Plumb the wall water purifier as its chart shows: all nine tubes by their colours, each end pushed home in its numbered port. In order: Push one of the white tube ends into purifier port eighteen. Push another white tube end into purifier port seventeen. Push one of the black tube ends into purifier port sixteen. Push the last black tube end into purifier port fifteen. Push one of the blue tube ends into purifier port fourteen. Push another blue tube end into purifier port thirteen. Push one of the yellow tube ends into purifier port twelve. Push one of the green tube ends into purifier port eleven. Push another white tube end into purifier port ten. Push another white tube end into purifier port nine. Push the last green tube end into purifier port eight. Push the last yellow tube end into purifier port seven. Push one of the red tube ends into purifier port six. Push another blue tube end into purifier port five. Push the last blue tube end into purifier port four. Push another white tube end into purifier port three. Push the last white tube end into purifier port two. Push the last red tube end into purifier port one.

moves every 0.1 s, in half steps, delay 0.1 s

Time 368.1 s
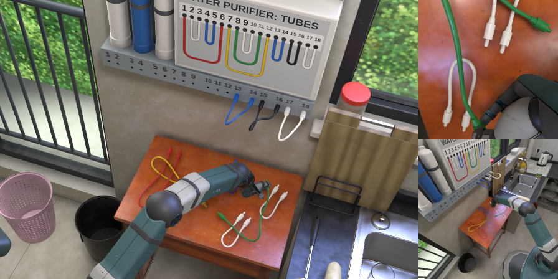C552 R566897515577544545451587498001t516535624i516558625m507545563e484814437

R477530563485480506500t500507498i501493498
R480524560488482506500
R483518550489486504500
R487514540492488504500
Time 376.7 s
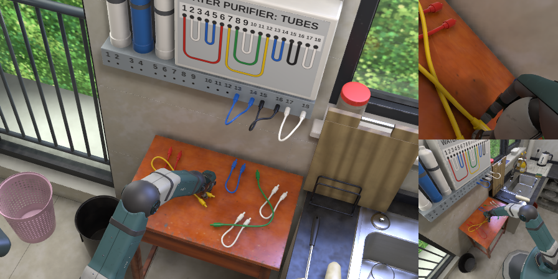C552 R517910515510599494541501591004t516533624i516561626m506543574e468798435

Rt500507498i501490496m500500498
Rt501513495i502485494m500500497
Rt501515494i502485494m500500497
Rt502516494i503484494m500500497
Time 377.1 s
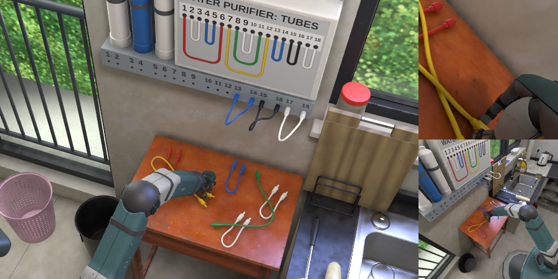C552 R517911515510599494541502591002t516534624i516558625m506544573e468798435

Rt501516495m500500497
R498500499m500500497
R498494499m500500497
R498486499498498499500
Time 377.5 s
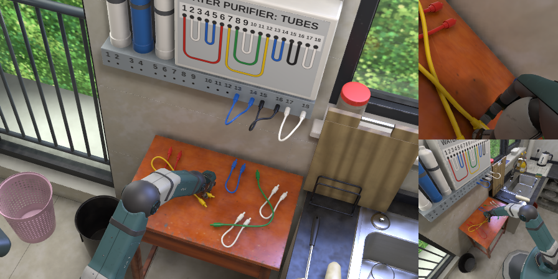C552 R517911514509599494541502591002t516534624i516558626m506544569e468798435

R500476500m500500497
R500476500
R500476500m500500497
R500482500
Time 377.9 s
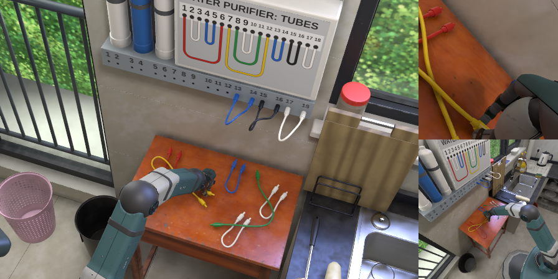C552 R517907514510599493540502592002t515534624i516558626m506544566e467796434

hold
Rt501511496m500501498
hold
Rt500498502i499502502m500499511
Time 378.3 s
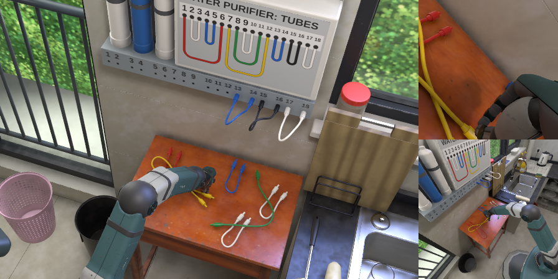C552 R517905514510599493540502592000t515541622i517551623m506544564e466795433

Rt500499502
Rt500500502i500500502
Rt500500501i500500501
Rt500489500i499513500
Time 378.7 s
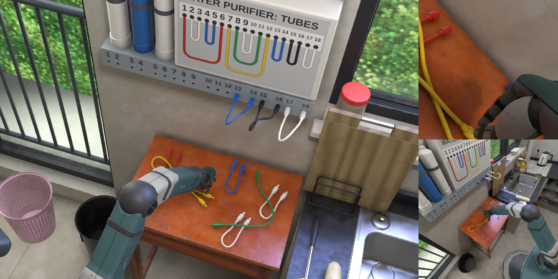C552 R517905514510599493540502592000t515539624i516553626m506543574e466795433

Ri498515500
Ri499511499
hold
Rt500498500
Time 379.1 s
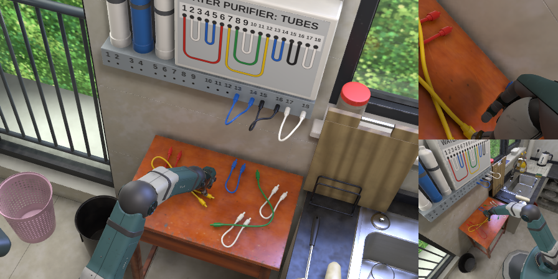C552 R517905514510599493540502592010t515530624i515566626m506543574e466795433

hold
R498496499
R497492498502502501500
R494478495
R489464492
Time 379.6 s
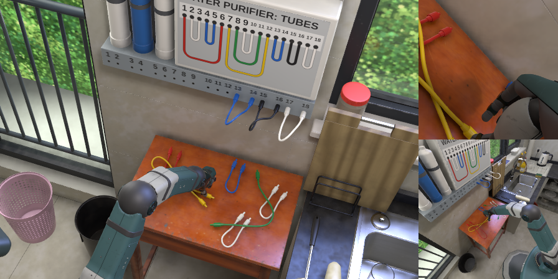C552 R516904514510599494541502591012t515528624i516566625m506543574e466795432

R489460492
R492468491
R496482495
R498492499
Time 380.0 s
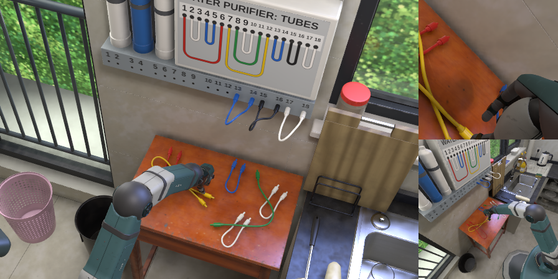C552 R514897512509599494541502591012t515528624i516566625m506543574e463791429

hold
hold
R500502497500502503500
R499504494502506504500
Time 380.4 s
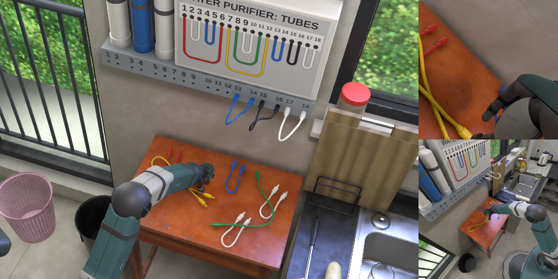C552 R514896512509599494541502591012t515528624i516566625m506543574e463790428

R500508493505512506500
R500512490506516509500
R500514487509522512500
R499516484511528516500
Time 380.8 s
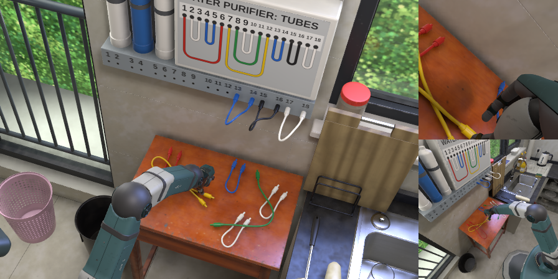C552 R514898511505600496548501588012t515528624i516566625m506543574e463790428

R499518484512530517500
R499520482512530517500
R499520484511530516500
R499520484511528516500
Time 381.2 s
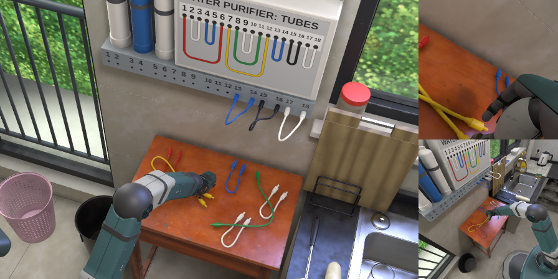C552 R513901508494600505564500577012t515528624i516566625m506543574e464790427

R500524487509522512500
R499528492507516508500
R498528496504508505500
R498526499
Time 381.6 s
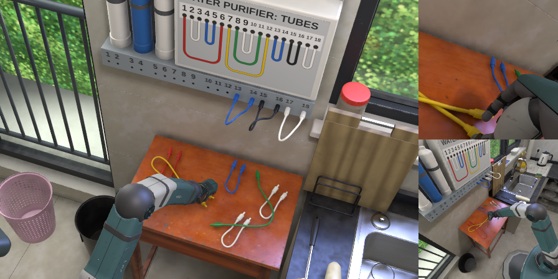C552 R512906506486598513576502565012t515528624i516566625m506543574e465791428

R498522499
R500516500
R500508500
hold
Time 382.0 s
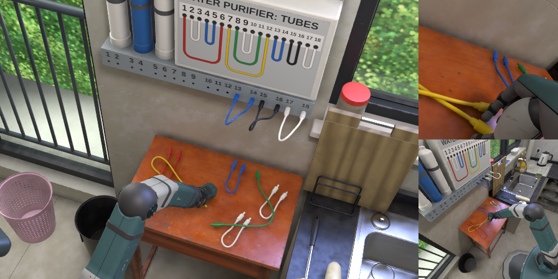C552 R512911506485598514577502564012t515528624i516566625m506543574e467793430

R500502500
Ri499500500
Rt500506500i500496500
hold
Ri500495500
Rt500505500i500495500
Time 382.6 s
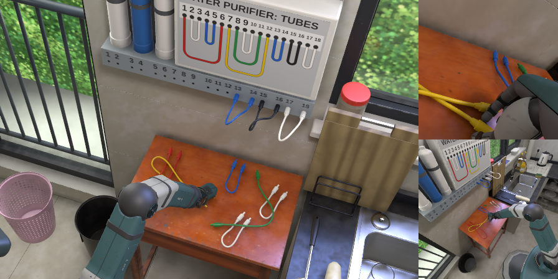C552 R512911506486598514577502564007t515532625i515564625m506543574e467793430

Rt500505500i500495500
Rt500501500i500498500
Rt500506498i501493498m500500499
Rt501512495i502487495m500500497
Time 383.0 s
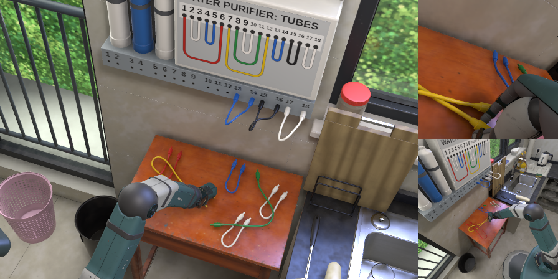C552 R512911506486598514577502564003t515534625i515561626m506543574e467793430

Rt502516494i503484494
Rm500500497
Rt502516495i503485495m500500497
R500494500m500500497
